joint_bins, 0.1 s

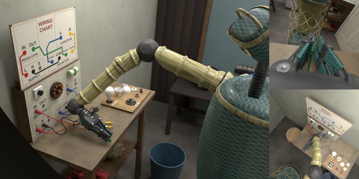R joints 108 -2 31 72 1 -102 32, 648 57 47, -92 4 -39, 5 100 0, 11. Torso joints 570. Camera 15 937 907, 43 -77 -48, -86 -51 5

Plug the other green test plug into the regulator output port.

138 132 128 135 134 147 136 1 128
